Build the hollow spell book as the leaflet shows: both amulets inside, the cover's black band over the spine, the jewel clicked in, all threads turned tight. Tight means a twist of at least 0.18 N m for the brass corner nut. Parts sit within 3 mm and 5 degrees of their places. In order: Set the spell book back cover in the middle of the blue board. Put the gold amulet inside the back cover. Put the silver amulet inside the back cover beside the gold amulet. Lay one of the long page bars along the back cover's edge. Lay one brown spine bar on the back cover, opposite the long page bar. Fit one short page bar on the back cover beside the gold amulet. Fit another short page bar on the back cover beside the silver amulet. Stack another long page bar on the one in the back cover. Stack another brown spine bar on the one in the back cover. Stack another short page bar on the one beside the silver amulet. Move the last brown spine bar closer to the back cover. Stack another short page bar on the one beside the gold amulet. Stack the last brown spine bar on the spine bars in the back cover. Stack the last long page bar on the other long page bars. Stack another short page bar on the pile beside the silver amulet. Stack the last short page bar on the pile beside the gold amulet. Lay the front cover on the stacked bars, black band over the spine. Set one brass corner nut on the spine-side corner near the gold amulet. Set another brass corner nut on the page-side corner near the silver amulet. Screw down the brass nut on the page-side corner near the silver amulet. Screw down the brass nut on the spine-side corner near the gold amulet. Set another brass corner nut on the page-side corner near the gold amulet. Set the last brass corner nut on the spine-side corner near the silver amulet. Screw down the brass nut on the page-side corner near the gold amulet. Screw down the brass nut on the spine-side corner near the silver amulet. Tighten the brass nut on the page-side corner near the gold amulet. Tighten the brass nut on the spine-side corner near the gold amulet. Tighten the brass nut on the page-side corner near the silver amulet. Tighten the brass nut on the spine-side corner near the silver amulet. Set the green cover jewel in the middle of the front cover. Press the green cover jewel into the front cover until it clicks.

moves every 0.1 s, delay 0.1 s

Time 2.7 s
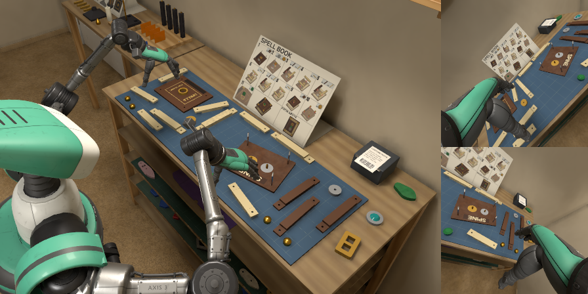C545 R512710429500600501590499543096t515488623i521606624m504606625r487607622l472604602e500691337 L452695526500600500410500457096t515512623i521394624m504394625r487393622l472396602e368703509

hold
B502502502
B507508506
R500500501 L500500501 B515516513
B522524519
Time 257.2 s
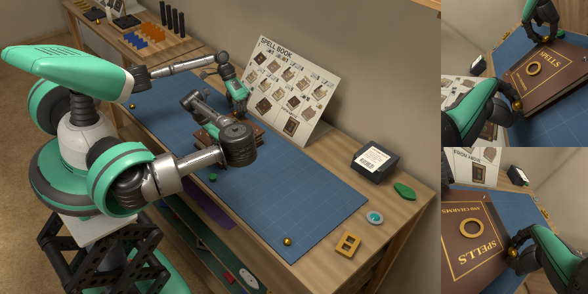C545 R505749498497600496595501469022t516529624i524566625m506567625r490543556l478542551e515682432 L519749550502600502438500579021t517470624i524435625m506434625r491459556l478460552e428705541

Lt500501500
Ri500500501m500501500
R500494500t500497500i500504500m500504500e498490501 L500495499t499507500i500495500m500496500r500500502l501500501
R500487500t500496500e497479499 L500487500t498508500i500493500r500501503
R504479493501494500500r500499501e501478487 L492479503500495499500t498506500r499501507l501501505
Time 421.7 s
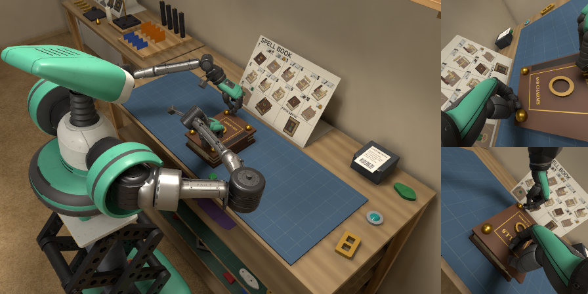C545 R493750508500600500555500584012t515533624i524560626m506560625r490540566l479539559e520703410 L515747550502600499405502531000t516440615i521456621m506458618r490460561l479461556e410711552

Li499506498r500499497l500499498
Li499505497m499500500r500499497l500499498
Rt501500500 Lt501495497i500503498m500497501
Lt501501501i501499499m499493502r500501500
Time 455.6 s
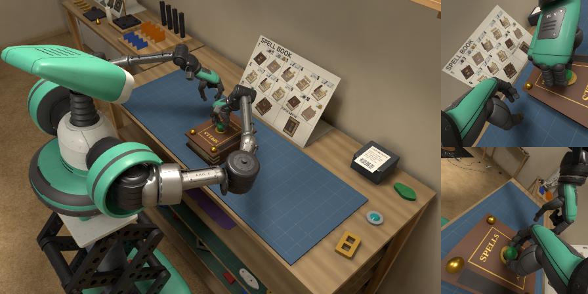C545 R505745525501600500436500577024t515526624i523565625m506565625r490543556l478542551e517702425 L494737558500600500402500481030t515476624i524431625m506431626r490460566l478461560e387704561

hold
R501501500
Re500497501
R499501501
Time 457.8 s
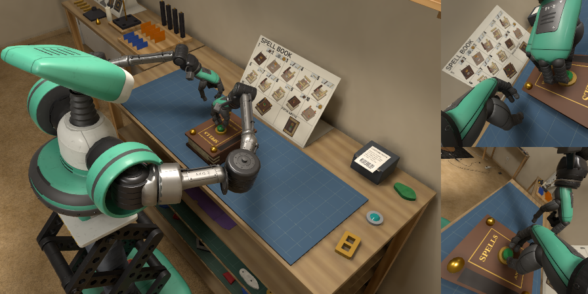C545 R505742525501600500436500577016t515531624i524562626m506561626r490540566l479539560e517701425 L494737558500600500402500481030t515476624i524431625m506431626r490460566l478461560e387704561

R500498499500500501500t500504500i500494500m500494500
Rt500504500i500495500m500494500
R500501500t500504500i500494500m500494500
R499502500t500504500i500495500
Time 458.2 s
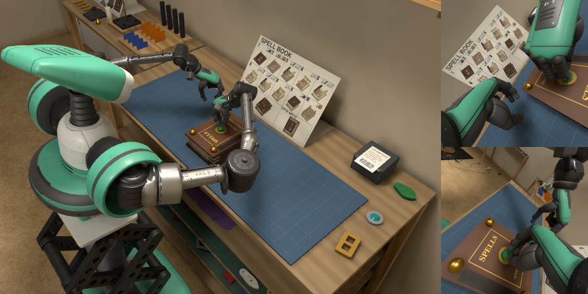C545 R505741525500600501436500577005t515535624i524556626m506554626r490540566l479539560e517700425 L494737558500600500402500481030t515476624i524431625m506431626r490460566l478461560e387704561

R499503500t500505500
R500504500t500505500
R500505500
R500506499t500504499i499497499m500498499r500500499
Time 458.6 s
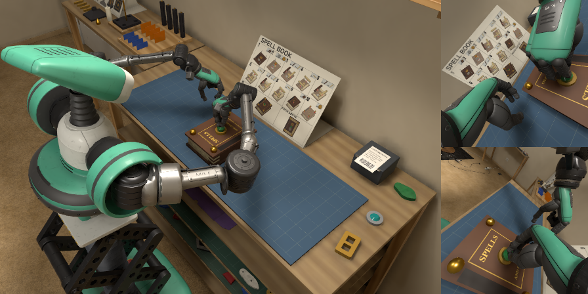C545 R505742525500600501436500577000t515540625i524551626m506550625r490540566l479539560e517701425 L494737558500600500402500481030t515476624i524431625m506431626r490460566l478461560e387704561

R500507499r500500498l500500498
R501508499t501507497i499494498m500495498r500500497
R501508500r500500497l500500497
Rr500500497
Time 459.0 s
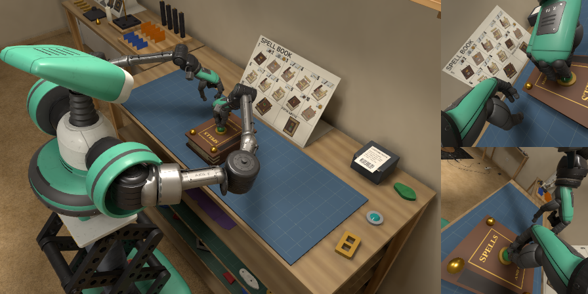C545 R504743525500600501436499577000t515540624i524549625m506548624r490540564l479539558e517701425 L494737558500600500402500481030t515476624i524431625m506431626r490460566l478461560e387704561

R500508499m499497499l500501498
Rr500501498l500501498
R501508499
hold
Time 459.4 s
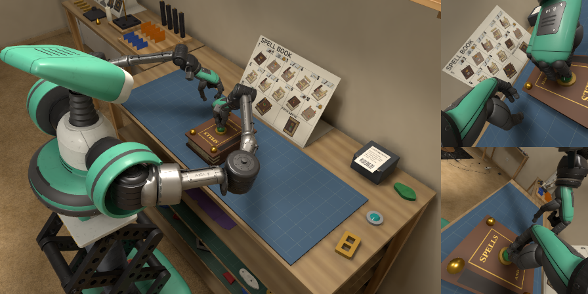C545 R504743525500600501436499577000t515539624i524548625m506547624r490541561l478540555e517702425 L494737558500600500402500482030t515476624i524431625m506431626r490460566l478461560e387704561

R501509500
R501511500
R501512500
R501513500
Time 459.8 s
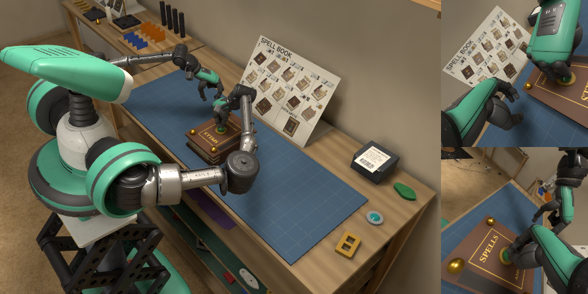C545 R504743525500600501437499577000t515539624i524548625m506547624r490541560l478540555e517702425 L494737558500600501402500482030t515476624i524431625m506431626r490460566l478461560e387704561

hold
hold
R501514499 L501501501
R501515499
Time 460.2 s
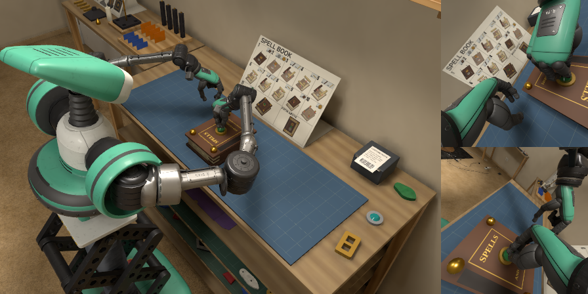C545 R504743525500600501437499577000t515539624i524548625m506547624r490541560l478540555e517702425 L494737558500600501402500482030t515476624i524431625m506431626r490460566l478461560e387704561

R501516500
R501518500
hold
hold
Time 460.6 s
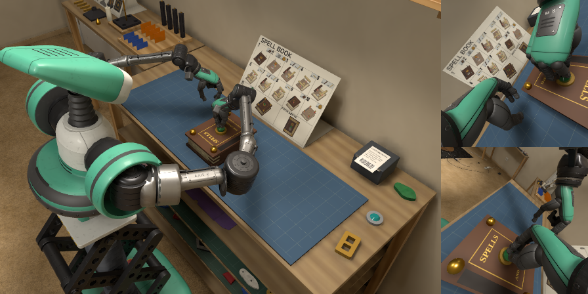C545 R504743525501600502437499577000t515539624i524548625m506547624r490541560l478540555e517702425 L493737557500600501402500482030t515476624i524431625m506431626r490460566l478461560e387704561

R502513500
R502505499e501497499
R502488498
R503471493t501508498m500498500r500501499
R507467476t500502499i500503500m501503500r500500501l501500501
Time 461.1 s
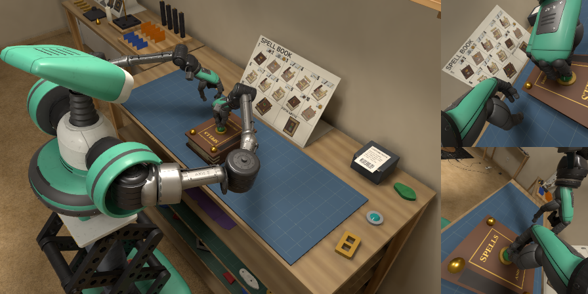C545 R505742525501600500436500577000t515540624i524548625m506548625r490541560l478540555e517700425 L494737558500600500402500481030t515476624i524431625m506431626r490460566l478461560e387704561

R512476457t500492500i501512501m501513501r500499503l500500502
R516486447t500485500i500518500m501520500r500499505e508495451
R518491446t500485500i500518500m500517500r500499505l500500502e505496449
R518493446t500490500i499511500r500500502l500500502e501497449
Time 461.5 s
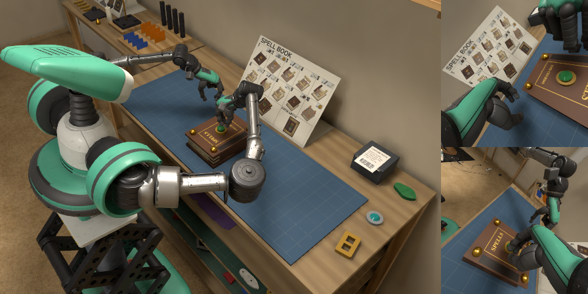C545 R508731513501600501437500577003t515537624i525555625m507556625r490540562l479540556e520697410 L494737558500600500402500482030t515476624i524431625m506431626r490460566l478461560e387704561

R517494446r500500501e497498450
R516493447l500500501
R515493449
R513495457l501499501
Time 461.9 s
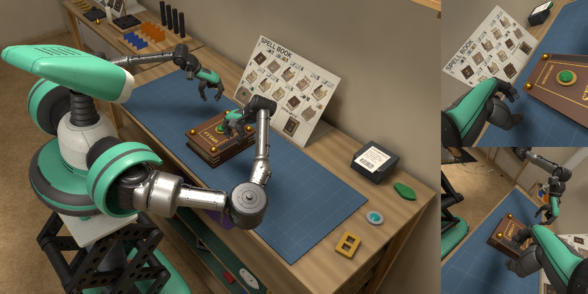C545 R517728487501600501437499577030t515524624i524569625m507569625r490540566l478540558e519695389 L494737558500600500402500481030t515476624i524431625m506431626r490460566l478461560e387704561

R511496467
R507497478
R504498487
R502500493
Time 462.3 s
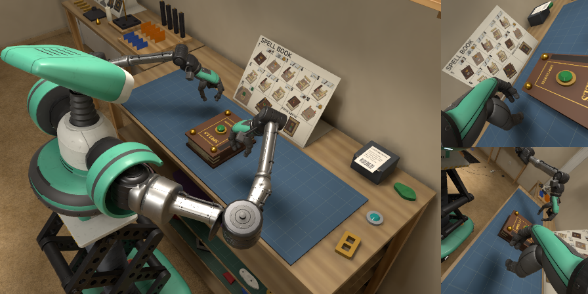C545 R521726473501600501437500577030t515524624i524569625m507569625r490540566l479539559e516694377 L494737558500600500402500482030t515476624i524431625m506431626r490460566l478461560e387704561

hold
hold
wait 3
R500499500
hold
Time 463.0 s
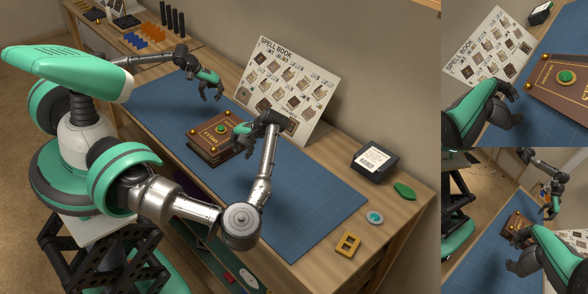C545 R522726470500600501436500577030t515524624i524569625m507569625r490540566l479539559e515694376 L494737558500600500402500481030t515476624i524431625m506431626r490460566l478461560e387704561

hold
hold
hold
hold
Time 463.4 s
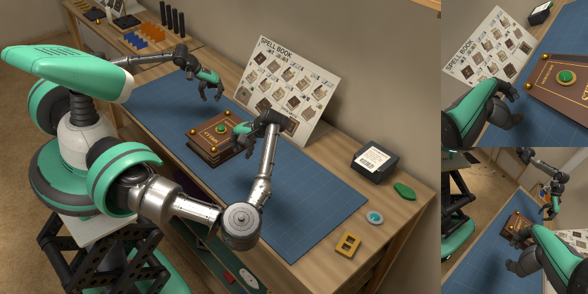C545 R522726470500600501436500577030t515524624i524569625m507569625r490540566l479539559e515694376 L494737558500600500402500482030t515476624i524431625m506431626r490460566l478461560e387704561

hold
hold
hold
hold
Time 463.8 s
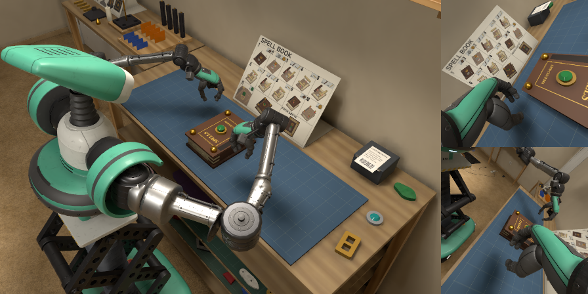C545 R522726470500600501436500577030t515524624i524569625m507569625r490540566l479539559e515694376 L494737558500600500402500481030t515476624i524431625m506431626r490460566l478461560e387704561

done
